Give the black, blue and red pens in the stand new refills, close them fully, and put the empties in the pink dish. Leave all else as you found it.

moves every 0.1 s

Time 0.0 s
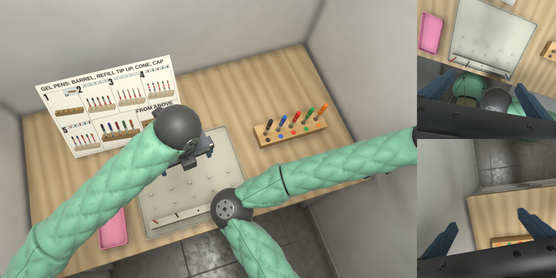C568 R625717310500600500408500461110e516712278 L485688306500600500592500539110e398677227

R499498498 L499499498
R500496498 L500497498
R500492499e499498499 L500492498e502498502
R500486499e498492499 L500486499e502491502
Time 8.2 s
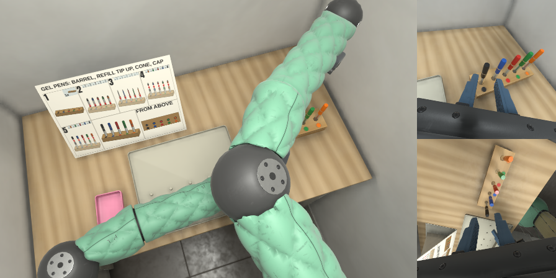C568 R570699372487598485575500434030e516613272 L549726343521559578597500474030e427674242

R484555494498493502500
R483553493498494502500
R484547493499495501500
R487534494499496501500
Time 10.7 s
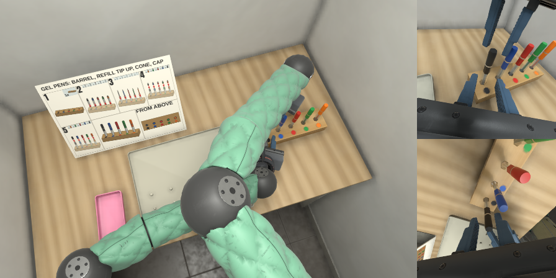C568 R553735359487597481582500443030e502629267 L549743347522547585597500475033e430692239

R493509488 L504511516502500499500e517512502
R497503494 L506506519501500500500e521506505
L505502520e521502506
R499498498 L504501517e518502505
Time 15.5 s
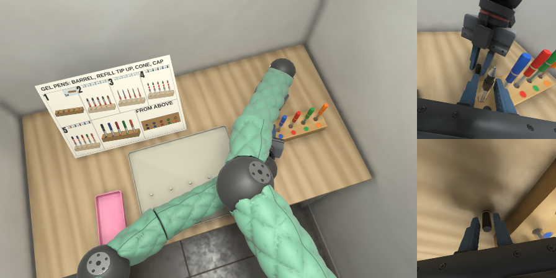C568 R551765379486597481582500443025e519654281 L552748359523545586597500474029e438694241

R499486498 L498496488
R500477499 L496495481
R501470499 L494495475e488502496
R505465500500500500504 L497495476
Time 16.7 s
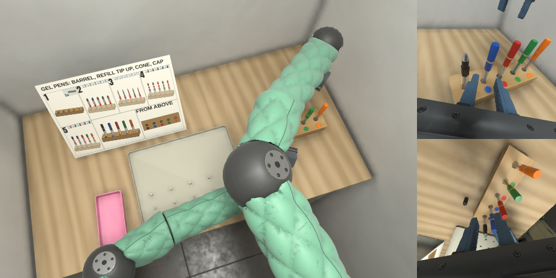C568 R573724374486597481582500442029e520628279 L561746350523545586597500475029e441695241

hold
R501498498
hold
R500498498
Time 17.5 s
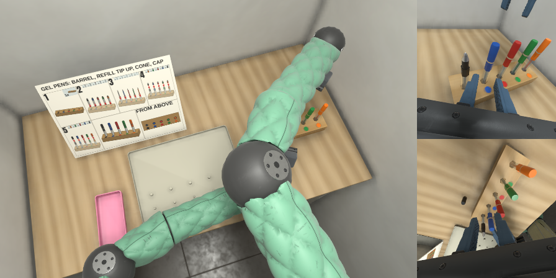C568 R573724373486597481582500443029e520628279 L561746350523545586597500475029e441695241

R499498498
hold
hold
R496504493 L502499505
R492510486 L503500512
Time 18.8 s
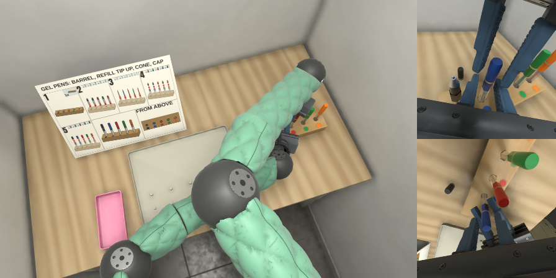C568 R563738359486597481582500442029e507631271 L564748363523545586597500475029e451694243

hold
R500498499500500500470 L500498498500500500481
L500498498
R499498499
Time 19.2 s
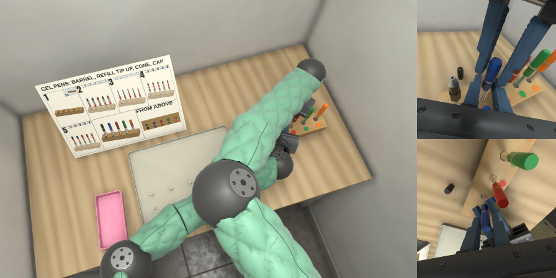C568 R563738359486597481582500442015e507631271 L565748362523545586597500474015e451694243

hold
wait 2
R500497499 L499498499500500500495
R500492499 L499498499500500500504
R500487498
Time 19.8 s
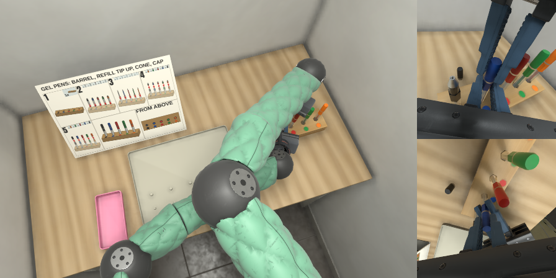C568 R563738359486597481582500442014e507631271 L565748362523546586597500474015e451694243

R499483498
R499485498
R499490499
hold
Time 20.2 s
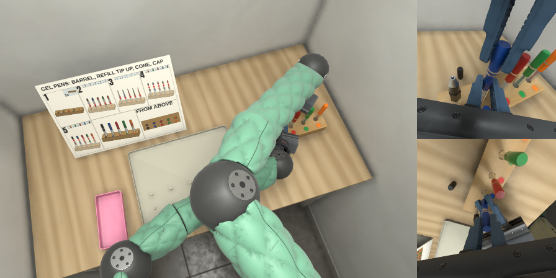C568 R563732359486597481582500442014e506628270 L564748362523546586597499474015e451694243

hold
hold
hold
R500498498
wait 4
R500498499
hold
R500499499
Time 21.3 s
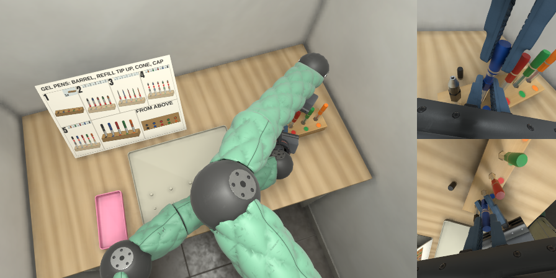C568 R563732359486597481582500442014e507628270 L564748362523546586597499474015e451694243

hold
hold
hold
R500489499
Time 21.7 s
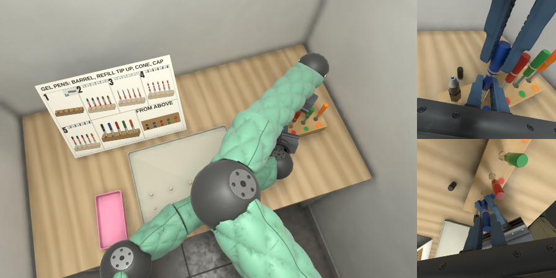C568 R563732359486597481582500442014e507628271 L564748363523546586597499474015e451694243

R500481499
R499478503
R498482509
R499492522
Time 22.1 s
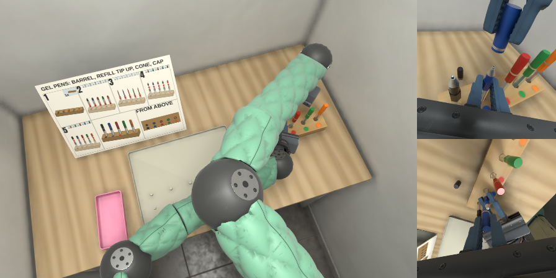C568 R563725363487597481582500442014e507625270 L564748362523545586597499474015e451694243

R499504535e531521526
R499518542
R499528542
R499539531
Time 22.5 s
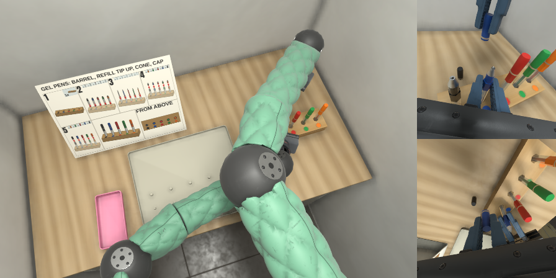C568 R563735380487597480582499443014e519635280 L565748363523546586597500474015e451694243

R500546518
R500550504
R501550496
R501541494
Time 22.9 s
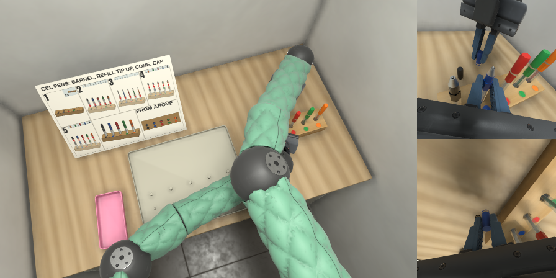C568 R564756383487597480582500443014e525649284 L564748362523546586597499474015e451694243

R501530496
R500520497
R500512498
hold
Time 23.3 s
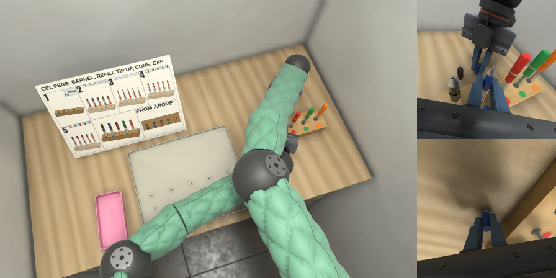C568 R564765382486597480582500442014e527656285 L564748362523546586597499474015e451694243

R499500498
hold
hold
R500498499500500500514 L500498499500500500514
R500498499500500500511
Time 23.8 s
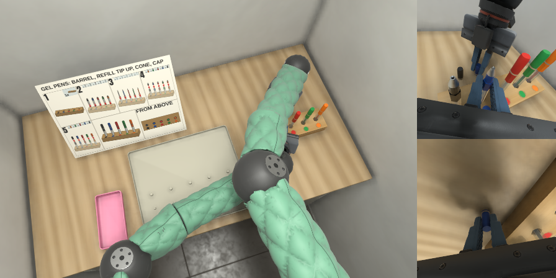C568 R564765382487597481582500442014e527656285 L564748363523546586597499474015e451694243

hold
hold
R499496498 L499498496
R499489498 L498497491
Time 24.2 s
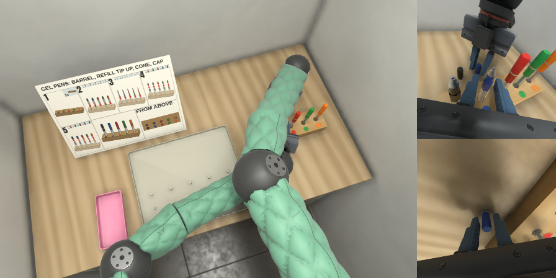C568 R564765382487597480582500442025e527656285 L564748362523546586597499474029e451694243

R499481498 L496496485
R500473499 L494495478
R502468499500500500504e509492505 L495494475e488502497
R509463501 L500495479
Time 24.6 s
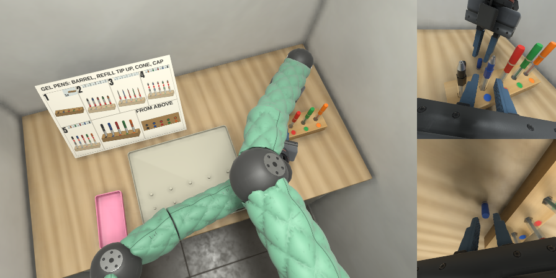C568 R564755382487597481582500442030e525649284 L562746354523546586597499474029e444695242

R517460503 L507496488
R527457501 L517498498
R533452498 L524498504
R534452492 L522498505e528501505
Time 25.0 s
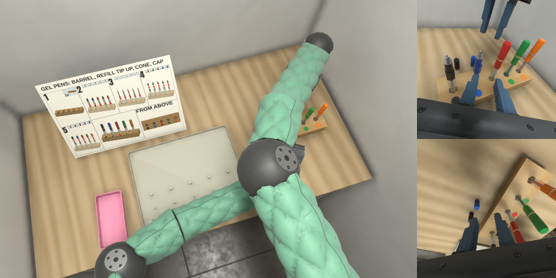C568 R575737383486597481582500442029e529639285 L569746353523546586597499474029e449696243

R531458486 L517497503e523500504
R521471485 L507497501
R513481487
R506491492
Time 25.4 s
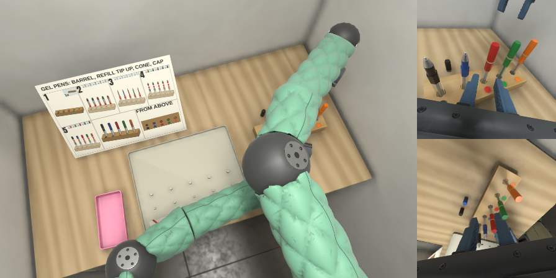C568 R585724378486597481582500442029e529630284 L573746354523546586597499474029e453695243

hold
hold
R500498498
hold
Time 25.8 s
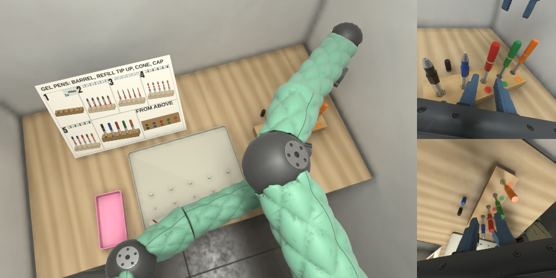C568 R586724377486597480582500442029e529630284 L573746354523546586597499474029e454695244

hold
R498497498
R498497498
hold
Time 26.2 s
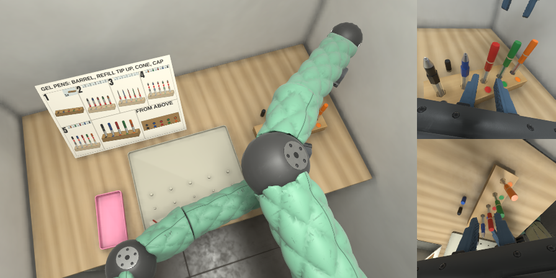C568 R585724377486597480582500442029e529629284 L573746354523546586597499474029e454695243

hold
R496503493 L501499505
R492509487 L503501512500499501500
R488514482 L504501517
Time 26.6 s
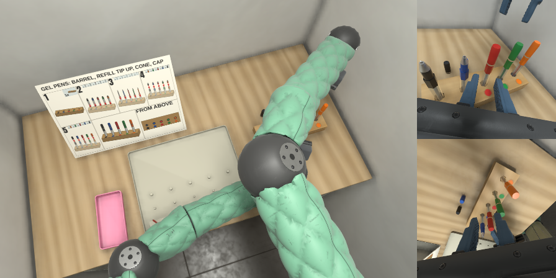C568 R583726375486597480582500443029e526630282 L574747357522546586597500475029e456695244

R487517480 L505501520e526500503
R485518478e490511497 L504501519e525500503
R486518478 L504500515e524501502
R488514481 L502499507e516502500
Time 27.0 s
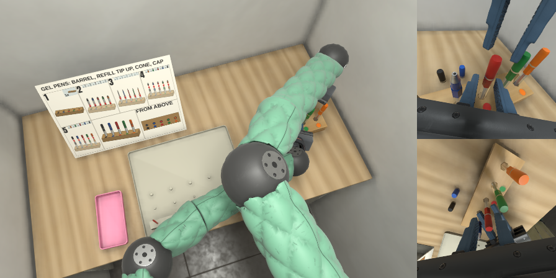C568 R578734366486597481582500442029e519631279 L576748366522546586597500475029e464694245

R490511485 Le510502500
R494506491
hold
L500499499
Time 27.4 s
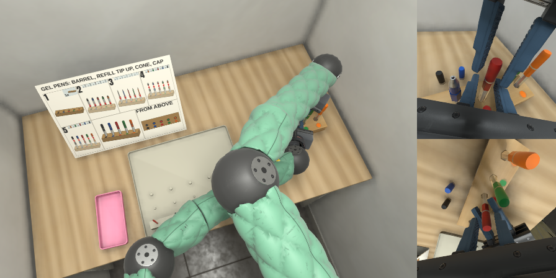C568 R575738363486597481582500442029e516632277 L576748366522546586597500475029e465694245

R500498499500499500470 L500499499500500500481
hold
hold
hold
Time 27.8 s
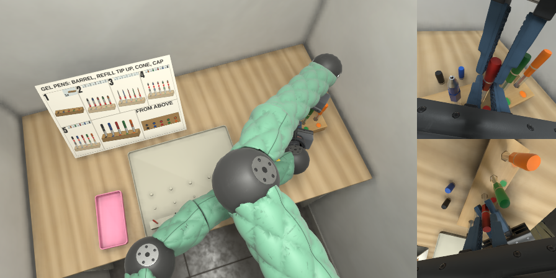C568 R575738363487597480582500443015e516632277 L576748366522546586597500475015e465694245

hold
L499498498500500500495
R500497498 L499498498500500500504
R500492498
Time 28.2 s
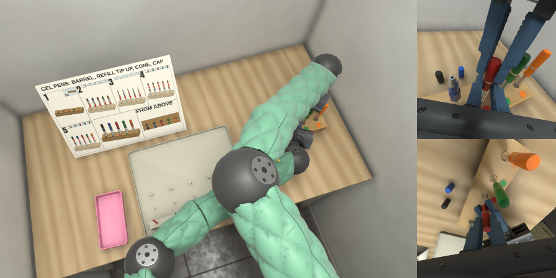C568 R575738363487597480582500443014e516632277 L576748366522546586597500475015e465694245

R500487498
R499484498
R499485499
R499490499 L499498499500500500500
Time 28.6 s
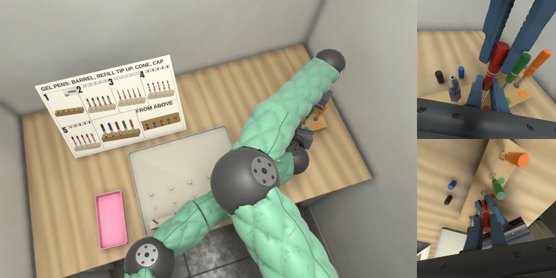C568 R575732363487597480582500443014e515629276 L576748366522546586597500475015e464695245

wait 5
R500498499
hold
hold
R500499498
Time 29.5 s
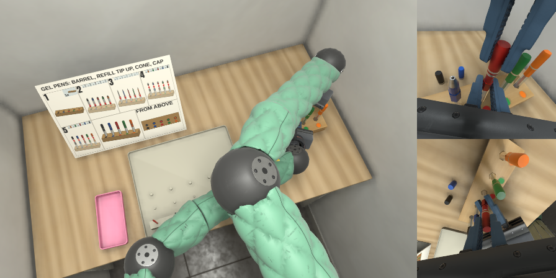C568 R575732363487597480582500443014e515629276 L576748366522546586597500475015e464694245

hold
hold
R500489499
R500481500501501500500
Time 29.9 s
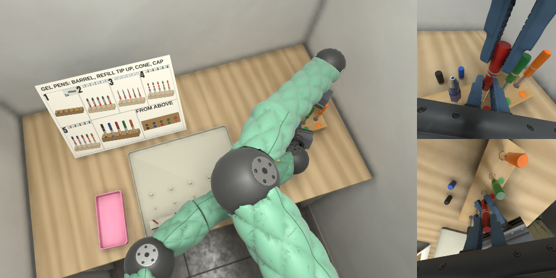C568 R575732363487597480582500443014e515628276 L576748366522546586597500475015e464694245

R499478503
R498481509500500500500
R497491521
R497503533
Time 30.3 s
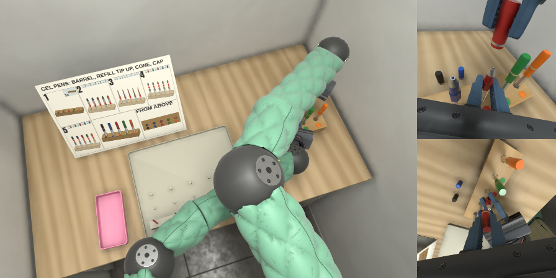C568 R575725368487597481582500443014e517627277 L576748366522546586597500475015e465695245

R496517539
R496528538
R498542530
R501549518
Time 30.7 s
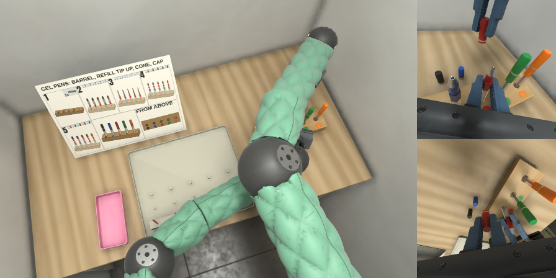C568 R574737384487597480582499443014e529640285 L576748366522546586597500475015e464694245

R502553507
R504549500
R502540497e521536509
R502530496
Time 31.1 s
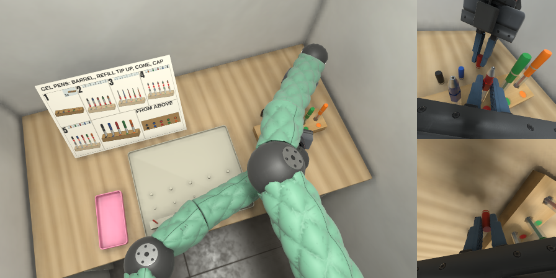C568 R575759386486597480582500443014e535653288 L576748366522546586597500475015e464694245

R500518498
R500512498
R499504499
hold
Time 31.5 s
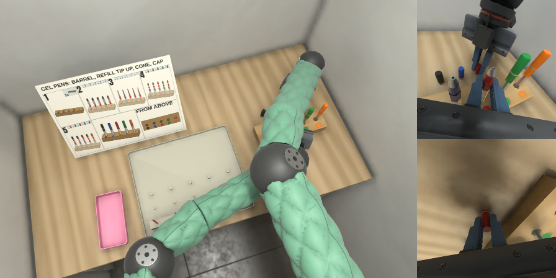C568 R576765386486597481582500443014e536657289 L576748366522546586597500475015e464694245

hold
R499498498500500500515 L500498498500500500514
R499498498500500500511
hold
hold
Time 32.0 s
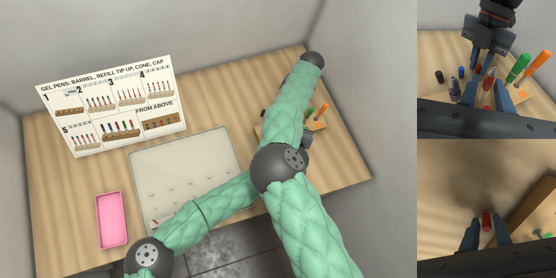C568 R576765386486597481582500443025e536657289 L576748366522546586597499475029e464694245

hold
hold
R500495499 L498498494
R500489499 L496496486
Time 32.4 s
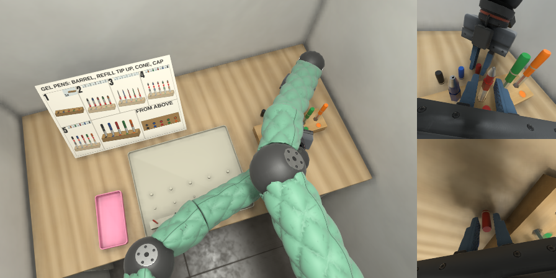C568 R576765386486597481582500443025e536657289 L576748365522546586597500475029e464694245

R499481498 L495494479
R499473498 L493492473e485503498
R499473498 L494488473499500501500e485497499
R500478498 L495480480497500501500e491488503
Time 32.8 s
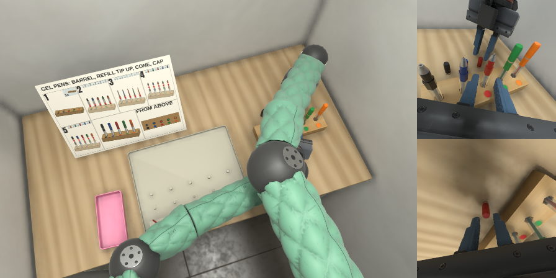C568 R575756386486597481582500443025e534651288 L573745356522546586597500475029e455694244

R501485499 L497472486494500501500e494479505
L497465490492500502500e497472507
L498465491492500502500e499472507
L499472493494500502500e502480505
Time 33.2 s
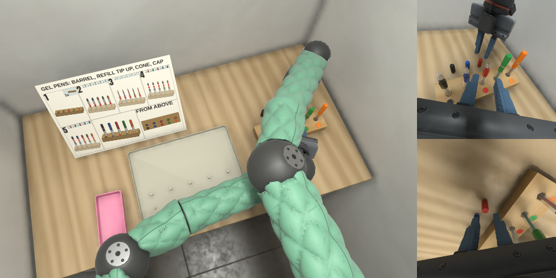C568 R576752386486597481582500443025e534649288 L573732351521555581597500475029e451683246

L499481495e503489503
L500491497499500500500
hold
hold
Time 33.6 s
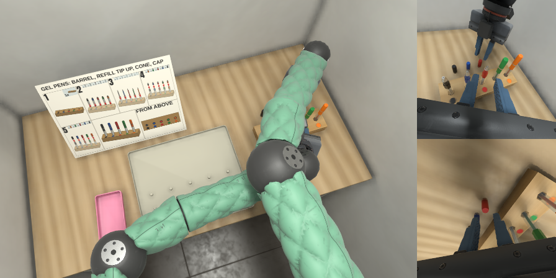C568 R576752386486597481582500443025e534650288 L572728350520558579597500475029e450679247

hold
hold
L500499499
hold
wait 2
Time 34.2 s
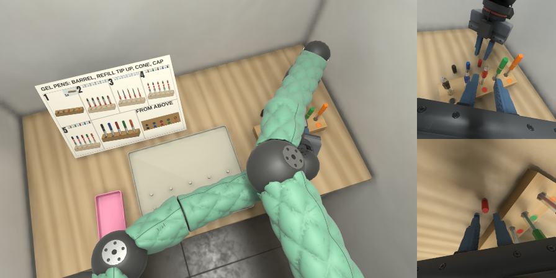C568 R576752386486597481582500443025e534649288 L572728350520558579597500475029e451679247

R493496498500498500504 L494499494500500500504
R485493497500496500500 L486500489
R472488495499494501500 L474500483499500500500e476503494
R462485493498491502500 L464500477499500500497e465501491
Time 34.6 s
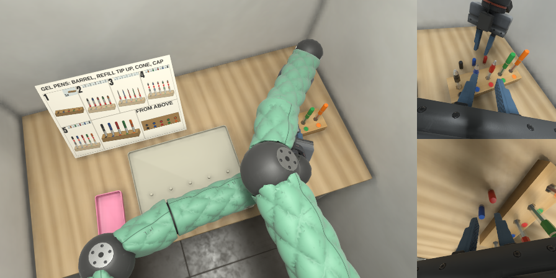C568 R567750385487597479586500448029e530648286 L565729345520558579597500475033e444679246

R454484492497489502500 L457499473499500500500e458501488
R450484492497487501500 L452500471498500500500e452501484
R450485493496486501500 L450500472498500501500e452500482
R450486494496486502500 L449500473498500501500e453500480
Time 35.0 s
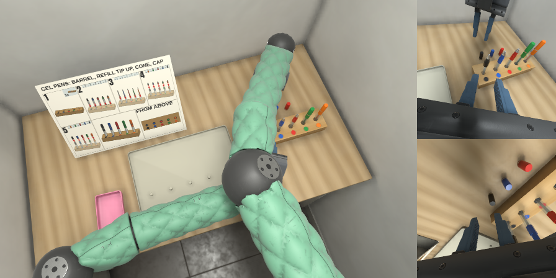C568 R546744383490595471594500466029e521646282 L544729334520560577597500475030e423678239

R452488494496486502500 L453501477e458500480
R450488494496485501500 L458502482499500500500e463499481
R454490495496486501500 L468503488499500500500e473500485
R460491496496488501500 L479502493499500501500e485501491
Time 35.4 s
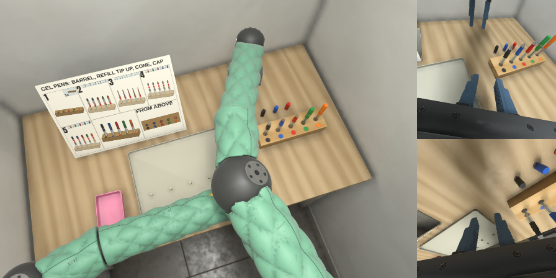C568 R526740381495593464599500486029e516647279 L528731328520561577597500475030e406677232

R472493497497490501500 L490500496e494502496
R482495497498493501500
R492497497
hold
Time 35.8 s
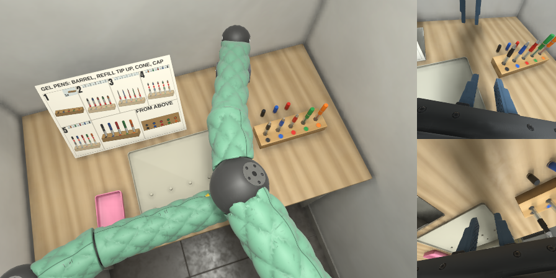C568 R519739381498592461600500495029e516649279 L526731327519562576597500475030e404677231

R499498498
hold
hold
B500495500
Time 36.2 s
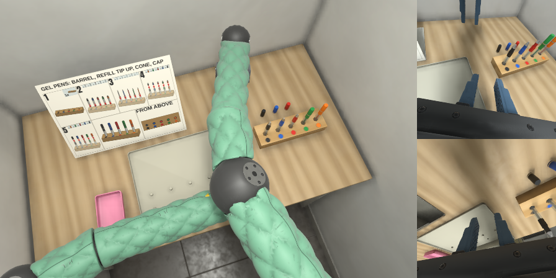C568 R519739381497592461600501495029e516649279 L526731327519562576597500475030e404677230

B499486499
B499477499
B498468499
R504499500500500500500 B498460499
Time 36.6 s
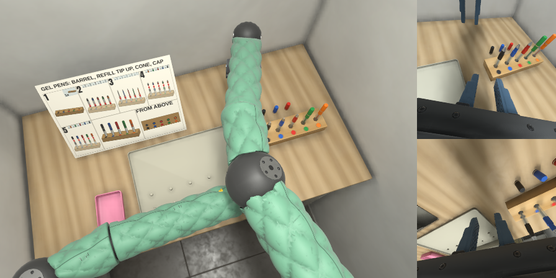C568 R530739385498592462600500494029e525649282 L537731331520562576597500475030e413677234

B498453499
B497448499
R500499498 B497445498
B497443498
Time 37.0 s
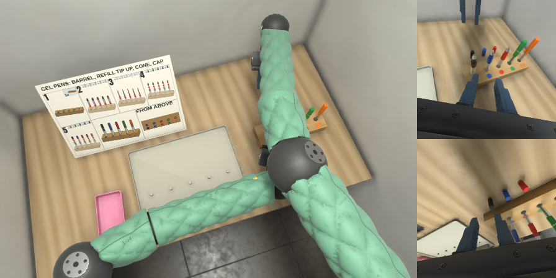C568 R553739392498592462600500494029e545649289 L559731339520562576597500475030e433677241

B497442498
B497444498
B497450498
B497454498
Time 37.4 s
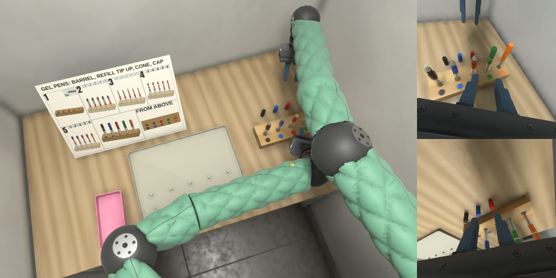C568 R576739400497592461600500494029e568649297 L582731346520562576597501474030e456677250

B498462499
B499470499
B499479499
B499489499
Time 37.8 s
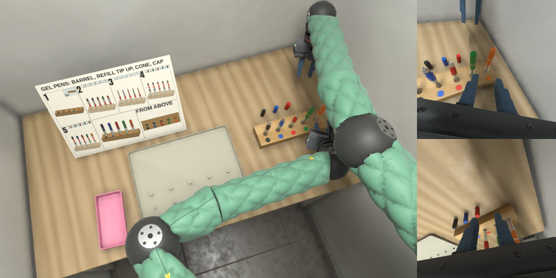C568 R587739404497592461600500493029e581649301 L593731350520562576597500474030e469677254

hold
L499498498
hold
hold
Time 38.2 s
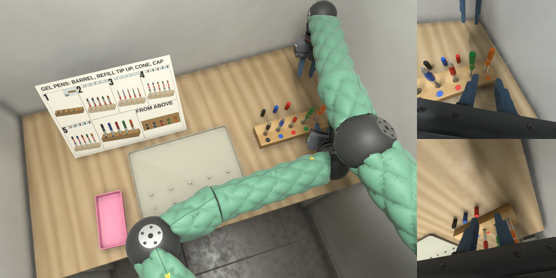C568 R587738404498592462600500493029e582649302 L593731350521562576597500474030e470677255

hold
hold
hold
hold
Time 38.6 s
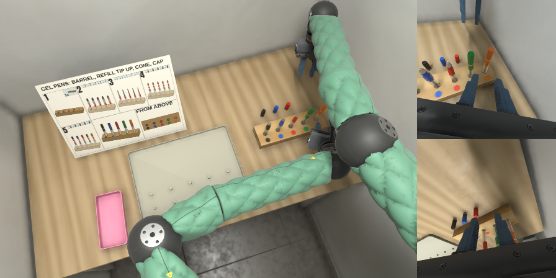C568 R588739404497592461600500493029e582649302 L594731350520562576596500474030e470677255

hold
R500497497 L499498498500501500496
R500491499500498500500 L499497498499504500500
R499483501501496500500 L498496498497510500500
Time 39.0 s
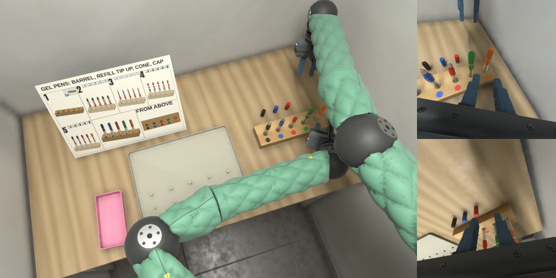C568 R587737404498592461600500495029e582649302 L593731350524563574595500470026e469676254

R498470503501493500500 L495495498495518502500
R498460504501490500500 L493494497493525503500e488458498
R500458505501489500500 L491493497493526503500e491449499
R501462503501489500500 L492493497494524503500
